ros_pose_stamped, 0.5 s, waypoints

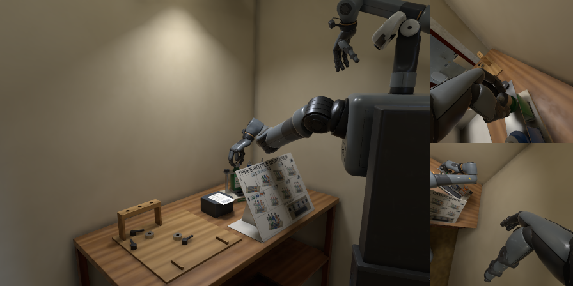R 387 117 690, -7 -39 -92, 89 39 -23, 96, tips 17 -13 122, 29 106 123, 6 107 125, -18 107 121. L 522 604 189, -1 0 -100, 76 -65 -1, 29, tips 17 -25 123, 26 -71 125, 6 -69 124, -13 -40 64. Base. Camera -967 268 653, 93 29 -23, 29 -96 -1
right_pose: {position: {x: 0.3872, y: 0.1167, z: 0.6904}, orientation: {x: 0.519, y: 0.830, z: -0.188, w: 0.078}}
right_gripper: {position: 0.0960}
right_thumb: {thumb_x: 0.0168, thumb_y: -0.0128, thumb_z: 0.1219}
right_index: {index_x: 0.0291, index_y: 0.1060, index_z: 0.1235}
right_middle: {middle_x: 0.0056, middle_y: 0.1070, middle_z: 0.1246}
right_ring: {ring_x: -0.0180, ring_y: 0.1068, ring_z: 0.1211}
left_pose: {position: {x: 0.5224, y: 0.6039, z: 0.1892}, orientation: {x: -0.908, y: -0.419, z: 0.004, w: 0.003}}
left_gripper: {position: 0.0289}
left_thumb: {thumb_x: 0.0170, thumb_y: -0.0248, thumb_z: 0.1232}
left_index: {index_x: 0.0257, index_y: -0.0712, index_z: 0.1247}
left_middle: {middle_x: 0.0056, middle_y: -0.0692, middle_z: 0.1243}
left_ring: {ring_x: -0.0132, ring_y: -0.0405, ring_z: 0.0645}
base: {forward: 0.0000, left: 0.0000, turn_left: 0.000}

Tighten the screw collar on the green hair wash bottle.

right_pose: {position: {x: 0.3874, y: 0.1169, z: 0.6901}, orientation: {x: 0.519, y: 0.830, z: -0.188, w: 0.078}}
right_thumb: {thumb_x: 0.0168, thumb_y: -0.0127, thumb_z: 0.1219}
right_index: {index_x: 0.0291, index_y: 0.1059, index_z: 0.1235}
left_pose: {position: {x: 0.5223, y: 0.6067, z: 0.1878}, orientation: {x: -0.993, y: -0.122, z: 0.003, w: 0.005}}
left_gripper: {position: 0.0139}
left_thumb: {thumb_x: 0.0180, thumb_y: -0.0383, thumb_z: 0.1198}
left_index: {index_x: 0.0247, index_y: -0.0635, index_z: 0.1227}
left_middle: {middle_x: 0.0056, middle_y: -0.0627, middle_z: 0.1220}
left_ring: {ring_x: -0.0132, ring_y: -0.0405, ring_z: 0.0588}
